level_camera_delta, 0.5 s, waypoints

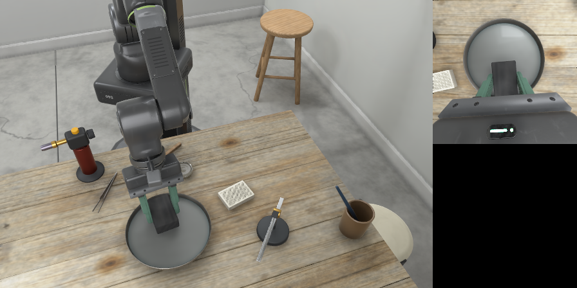R -118 661 429, 12 95 -28, -92 0 -40, 49. Camera 709, 0 72 69, 100 0 0

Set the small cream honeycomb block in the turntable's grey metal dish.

R500499500500499500513
